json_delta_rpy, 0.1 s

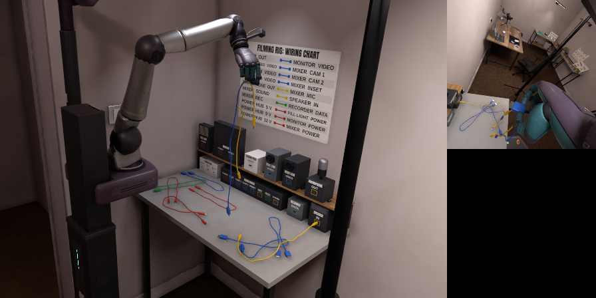R 435 -276 617, 13 -6 -99, -39 -92 0, 7, tips 19 32 107, 18 62 109, 6 45 63, -10 41 57, -20 38 54. Base. Camera -594 -1186 858, 66 67 -34, 72 -69 5

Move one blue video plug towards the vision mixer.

{"arm": {"position": {"x": -7.5, "y": 4.5, "z": -2.9}, "rotation": {"roll": 0.1, "pitch": 0.2, "yaw": -0.4}, "grip": 0.00}}
